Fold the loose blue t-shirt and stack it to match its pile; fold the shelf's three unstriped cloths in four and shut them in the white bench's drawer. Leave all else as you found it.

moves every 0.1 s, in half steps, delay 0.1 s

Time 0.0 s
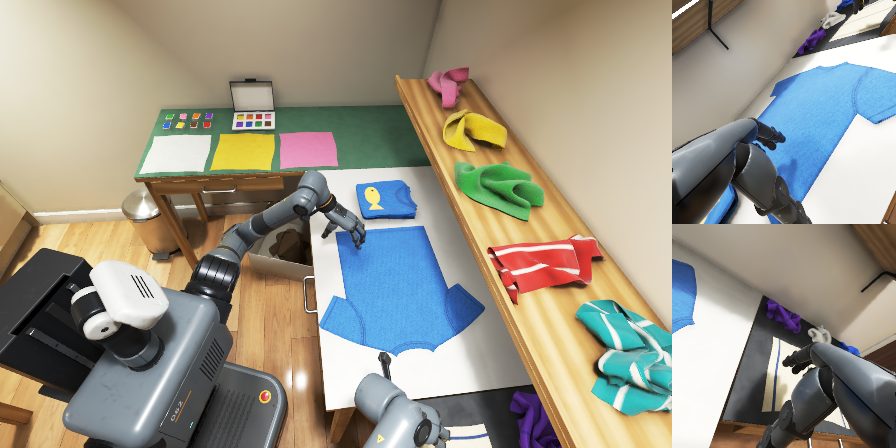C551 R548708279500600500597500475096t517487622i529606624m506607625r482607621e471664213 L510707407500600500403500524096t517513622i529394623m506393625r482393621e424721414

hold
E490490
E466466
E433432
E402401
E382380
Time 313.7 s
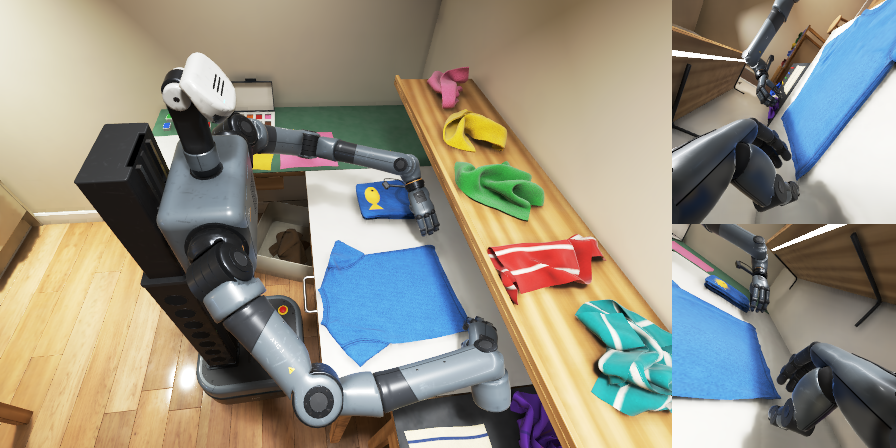C551 R594711330513594531536466587030t517523623i526570624m506570625r485570621e494667285 L581712424537591480487526596030t517477624i526430625m506430625r485430621e478674483

R500502500
hold
hold
hold
R498500516498498502500t500502500i500498500m500497500r500497500 L490500499t500498500i500502500m500502500r500502500
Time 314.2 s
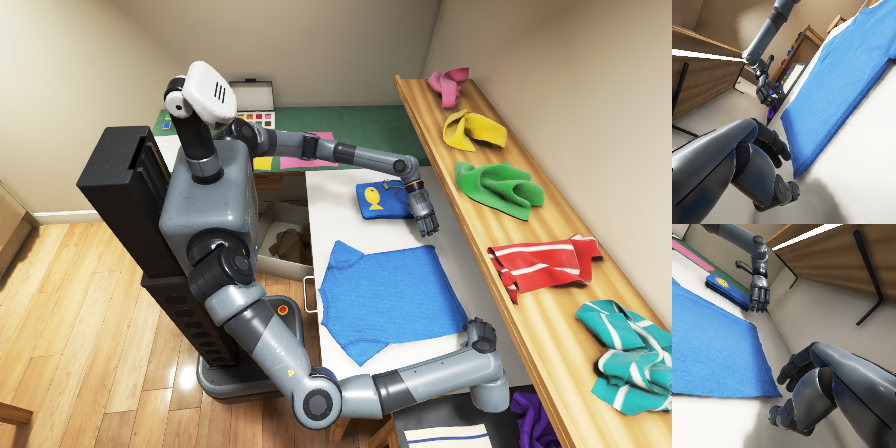C551 R594712330513594531536466587030t517523623i526570624m506570625r485570621e494668284 L581712424537591480487526596030t517477624i526430625m506430625r485430621e478675483

R498500532496494501500t500505500i500496500m500495500r500495500 L478498497502500502500t500494499i500503499m500502499
R497498542496494500500 L472498499503500504500t500498500i500502500m500501500
R495498544494494499500t500503500i500499500m500499500 L470498498503500506500
R496500548494494499500t501513496i499493498m500496498 L466498496501500506500
R497500552496492500500t500502500i500499500m500499500 L464498496503500506500
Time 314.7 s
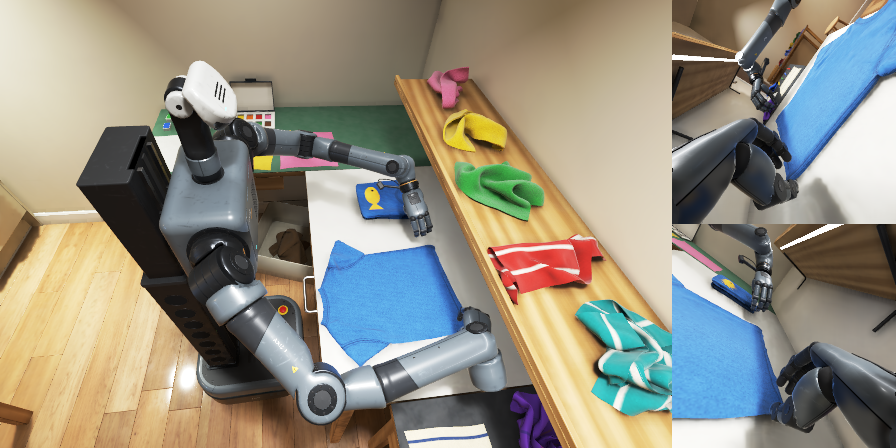C551 R593712340511595528532470590019t517530623i525566624m506565624r486565621e496668287 L573711423533593482486524596026t517474624i525432625m506431625r486432621e474675487

R495500556494492499500t501511497i499494499m500496499 L460498495503500506500
R497498558494492499500t499494502i500502501m500501501 L458498495503500506500
R497498560494492499500 L457498493503502506500
R497500560492492501500m500502501 L454500494503502508500
R496500562492490501500e521492525 L452500494503500508500
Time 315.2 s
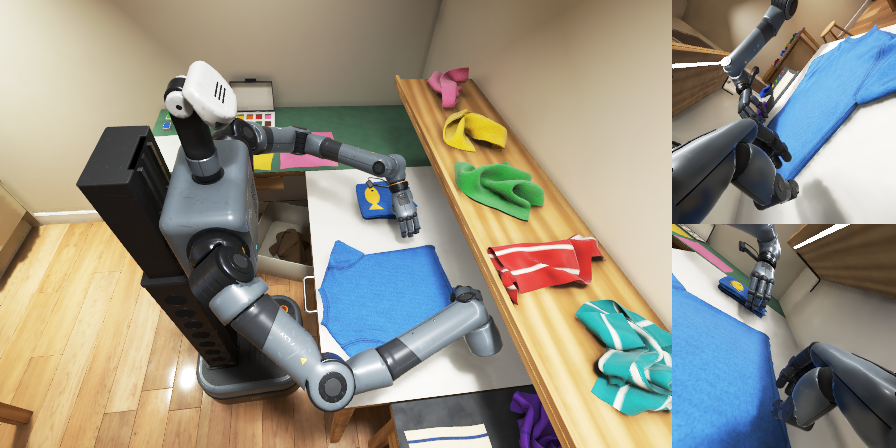C551 R591712356509597523524476594018t517530623i525565624m506564625r486565621e501669293 L562711422527595485485520597026t517474624i525432625m506431625r486432621e468675492

R496500564492490499500e523492527 L450500494505500509500
R496500564494490499500e522496533 L449500492505500509500
R496500562494490499500 L449500492503500508500
R496500562492492499500 L448500494503500508500
R496502562492492501500 L448500494505500509500
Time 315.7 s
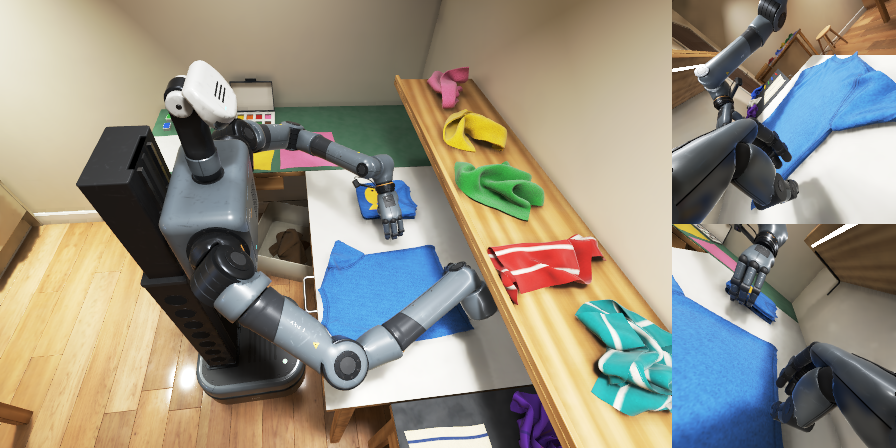C551 R590712374507598516515483597019t517529624i525565624m506565625r486565621e507667302 L547711420520597489483515598026t517474624i525432625m506431625r486432621e462674497

R498502562492492501500 L448502494505502509500
R498502560492494499500 L449504492505502509500
R497504556494494499500 L447504491505500509500
R497504556494494501500 L447506489505500509500
R499506554492496501500 L451508490505502509500
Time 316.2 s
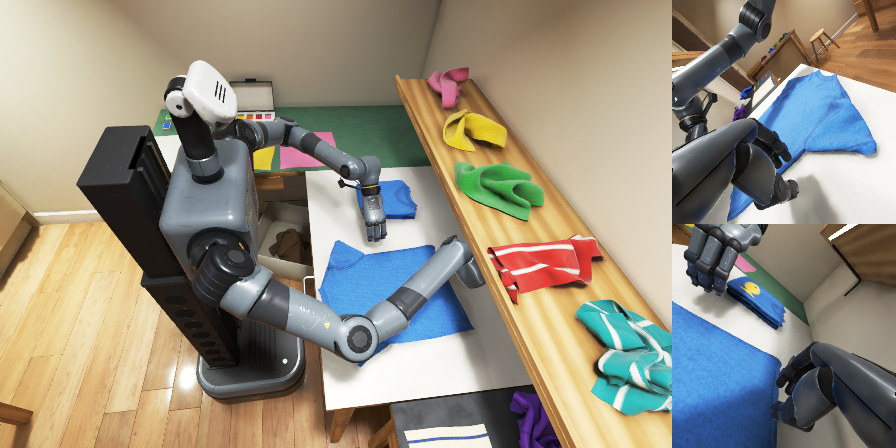C551 R589713390506599510509490599019t517529624i525565624m506565625r486565621e512666315 L532712417512599494483508598026t517474624i525432625m506431625r486432621e456672501

R499508552494496499500 L453508490503502508500
R500508548494494499500 L453510492503500508500
R500508544494494499500 L453512492503500508500
R501506542494496499500 L457510491503500506500
R499508540494496499500 L459510491503500506500
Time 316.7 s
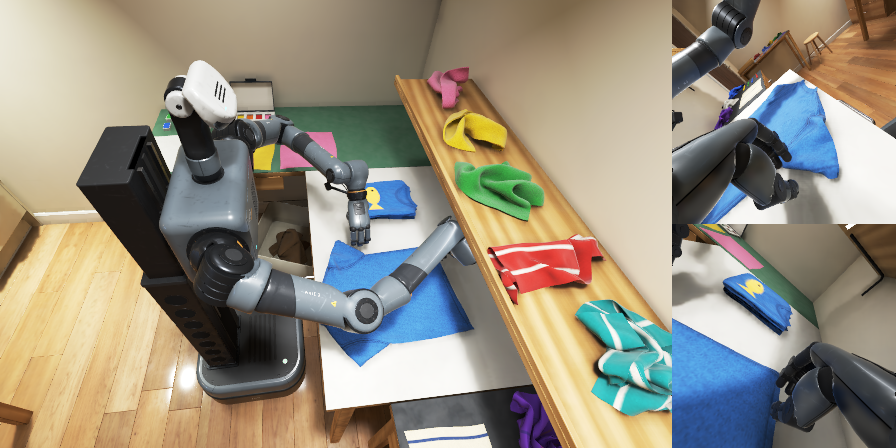C551 R589715403505600504504496600019t517529624i525565624m506565625r486565621e515663328 L519715415505600497483504598026t517474624i525432625m506431625r486432621e452672503

R499508536496496500500 L463510491503502506500
R502508532496496500500 L465510492503502506500
R502506529496498501500 L468508494503500504500
R501504524496498500500 L474506495
R498502514 L486504496502500502500
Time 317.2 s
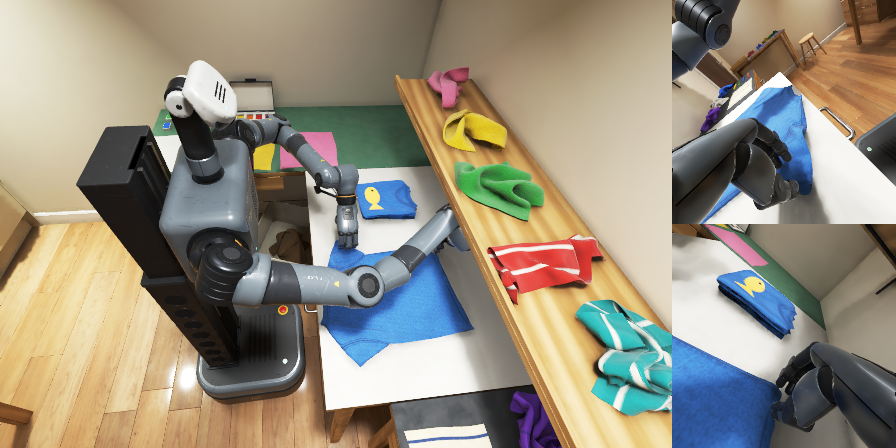C551 R590717411505600500501500600019t517529624i525565624m506565625r486565621e516660340 L510717413501600500483501599026t517474624i525432625m506431625r486432621e449672503

hold
R500500498500500500500
L500500500
R500500500t500498500i500502500m500502500r500502500 Lt500502500i500498500m500499500r500499500
R498504500 L498504500
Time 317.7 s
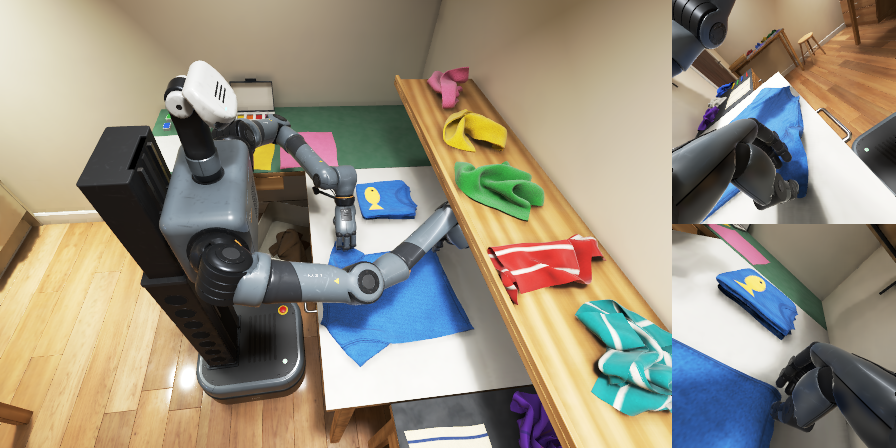C551 R590717412505600499501501600020t517528624i525565624m506565625r486565621e516660341 L510717413500600500483500599026t517474624i525432625m506431625r486432621e449672503

R496510498 L500510498
R495516493 L502514498
R493516493 L502514498
R495514495 L500514498
R495512495502500500500 L500512498
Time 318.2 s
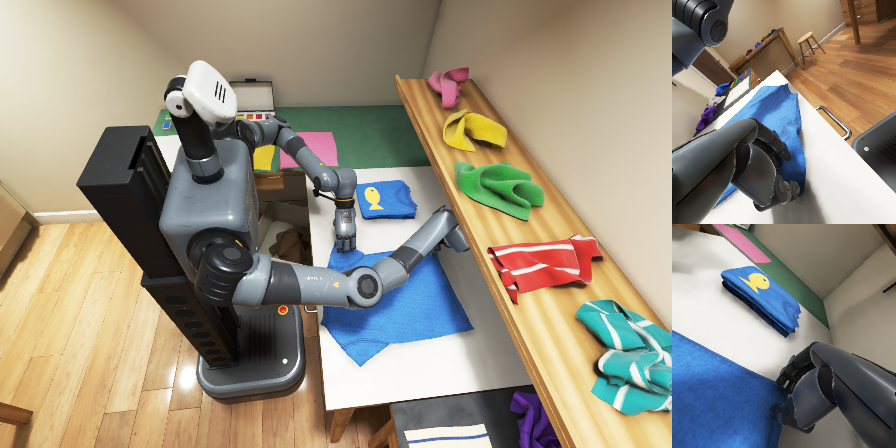C551 R588721411505600499501501600023t517527624i525567624m506566625r486567621e515663338 L510721412500600500483500599029t517476624i526430625m506430625r485431621e449674503

hold
hold
hold
hold
R500502502 L500502500
R500504502 L500504500
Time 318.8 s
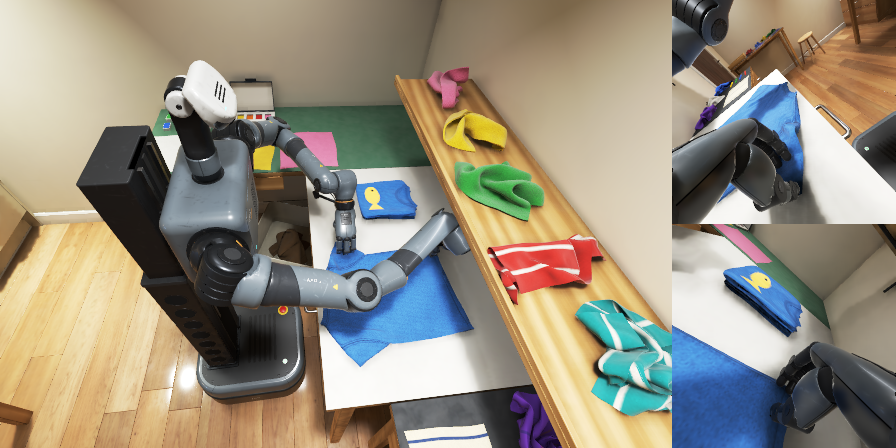C551 R588722410505600500501500600023t517527624i525567624m506566625r486567621e515664338 L510722412500600500483500599029t517476624i526430625m506430625r485431621e449674502

R500506500 L500506500
R498508500498500500500 L500506502
R498508500 L500506502
R500508500 L500506500
hold
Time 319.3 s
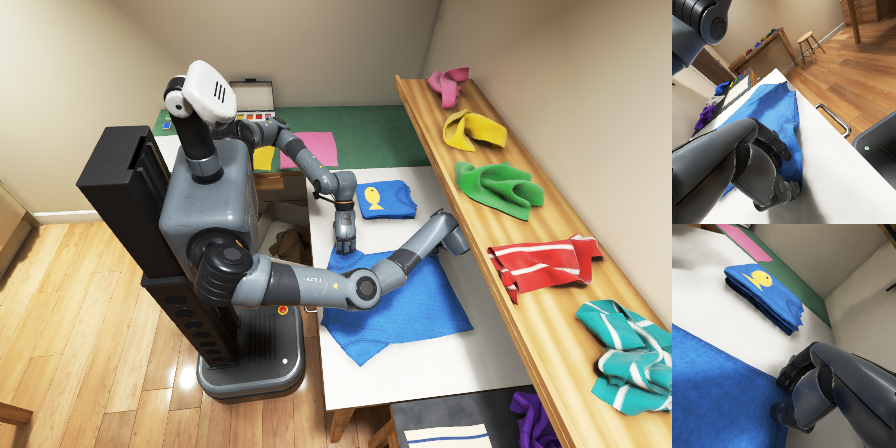C551 R588723411505600500501500600023t516527624i525567624m506566625r486567621e515664339 L510723412500600500484500599029t517476624i526430625m506431625r485431621e448675502

L502506502500500502500
R500510498
Ri500500501 Lr500499500
Rt501501500 Lm500499500
hold
Lr500499499
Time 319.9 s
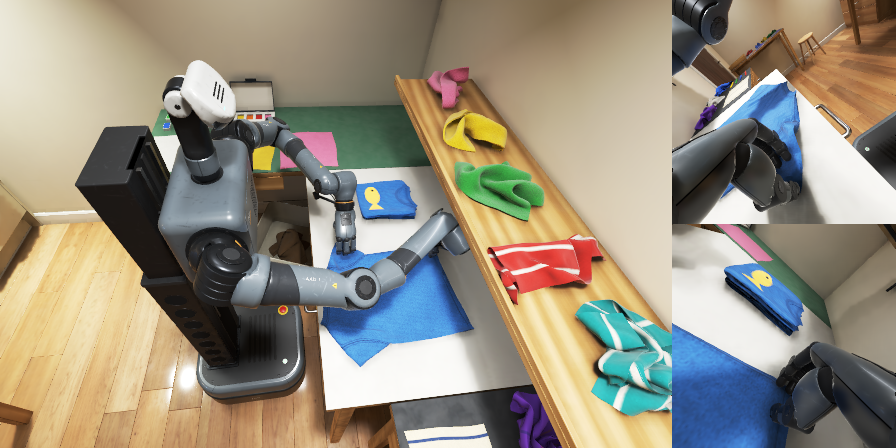C551 R588723411505600500501500600022t517527624i525566625m506566625r486567621e515664339 L510723412500600499484501599029t517476623i526431625m506431624r485430621e448675502

R500510498i500501500
hold
Rt500505500i499494500m500495500r500494500 L500506500t500495500i500505500m500504500r500504500
R500510496i500495500 L500506498
R501510494t500505500i499494500m500495500 L502506496m500504500
Rt500505500i499494500m500495500r501494500 L502508496t500496500i500505500m500504500r500504501
R501510494t500505500i499494500m500495500r501494500 Lt500496500i500505500m500504500r500504501
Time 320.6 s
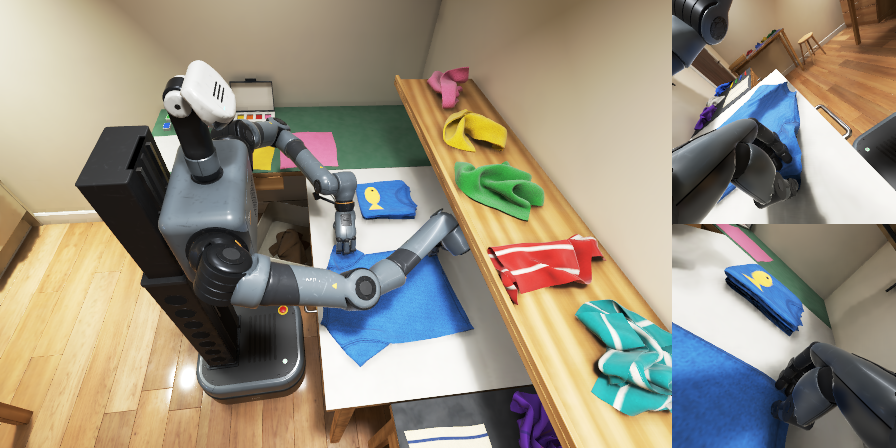C551 R588723410505600500500500600012t516531624i525560625m506561625r486561621e515664338 L510723411500600499484501599019t517472624i525436625m506435624r486434621e449675502

R503510492t500505500i499494500m500495500r501494500 L502506498t500496500i500505500m500504500r500504500
Rt501506500i499493500m500494500r501494500 L502506496t500495500i500505500m500504500r501506500
R503510494t500506500i499493500m500495500r501494500 L502508496t500495500i500505500m500504501r501506500
R501510492t500507499i499492498m500494499r501494499 L502508496t500495500i500505500m500504501
Rt500508499m500494499r500495499 L502508496t500495500i500505500m500504500r501506500
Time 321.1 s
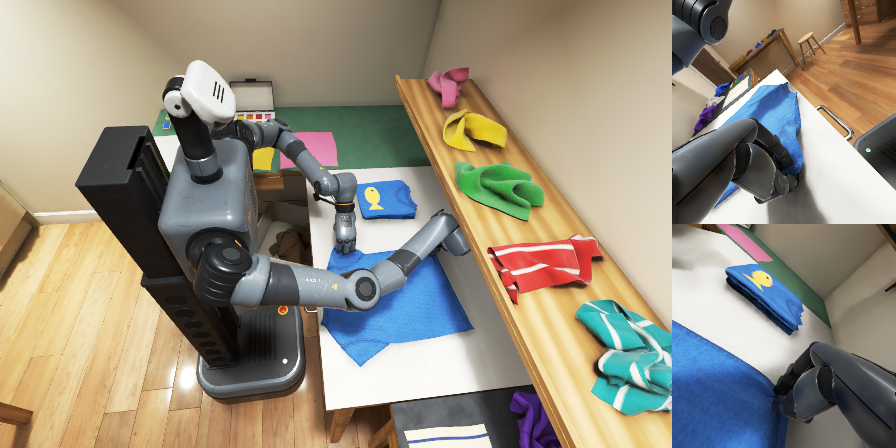C551 R588723409505600500500500600000t516537624i524552625m506553625r487551621e515664338 L510723410500600499484501599007t517466624i524443625m506442625r486442621e450676501

R503512494t500508499i500498499 Lt500495500i499505500m500505500r501506500
R503510494t502516495i499491497m500496498 L500508498t500494500i499505500m500505500r501506500
Rt504530486i498482492m500491495 Lt501494499i499506499m500505500r501506499
R503512494t507540477i498474487m500487492 L502508498t501495500i499506499m500505500r500505499
Rt507539478m500487493 L502508500t501497499m500506500
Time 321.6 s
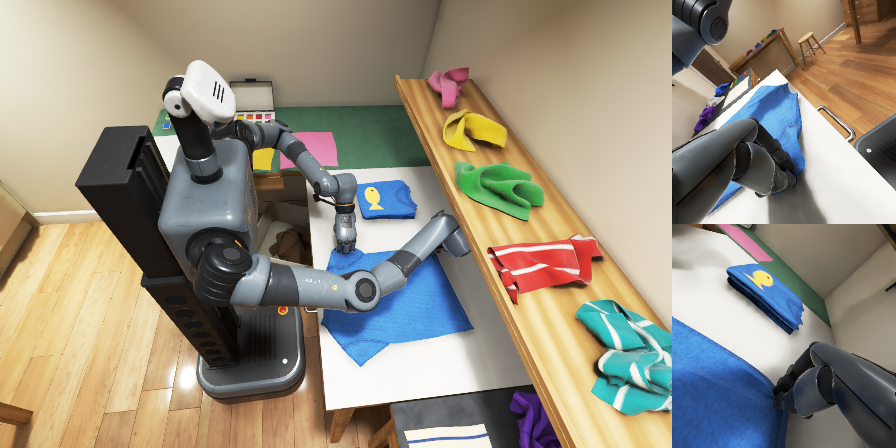C551 R588723409505600500500500600000t516541624i524550625m506552625r487548621e515664337 L510723409500600499484501599000t516464625i524448625m506448625r487451621e450676501

Lt501488497i500506498m500503499r500502500
Ri498481489 Lt503473490i499515494m500507496
Rt508537479 Lt506460481i498522490m500510494
Lt507457477i498525488m500512493
hold
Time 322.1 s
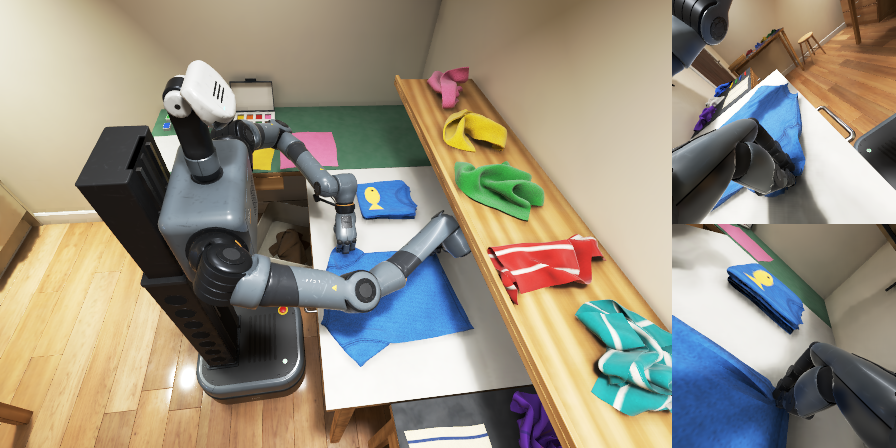C551 R588723409505600500500500600000t514542623i523546623m506552625r487548621e515664337 L510723409500600500484500599000t515462625i524449625m506449625r487452621e450676501

Lt507457477
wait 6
R502506496502500500500 L502500498
R502502496 L503492494502500500500
R503498494504500500500 L503484490504500500500
R501494494504502500500 L501480490504500500500
R501492494504502500500 L502478486504500500500
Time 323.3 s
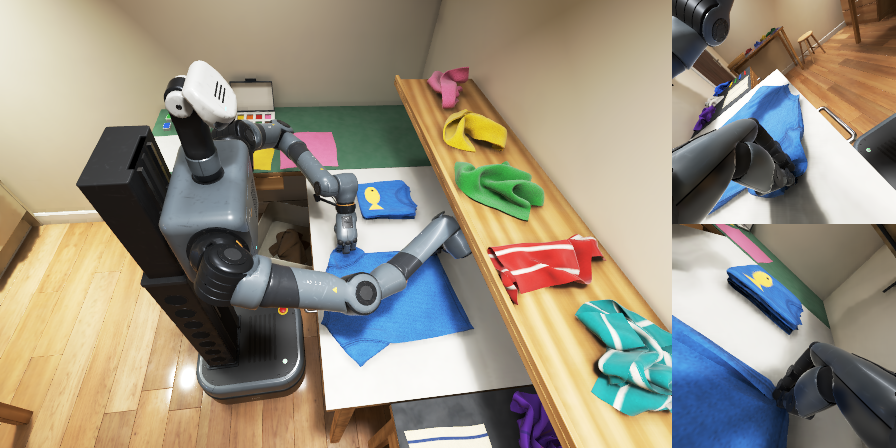C551 R588723408505600502501498600000t513542623i523545623m506553626r487548621e515665335 L511720408500600502483498599000t515462625i524449625m506449625r487453621e453676500

R501490494506500501500 L504478484504500500500m500513493
R501492492506500501500 L504478482504500500500
R501492492506500501500 L504478480506500501500
R501490492508500499500 L505480474506500501500
R501490490508498499500 L506480470506498503500
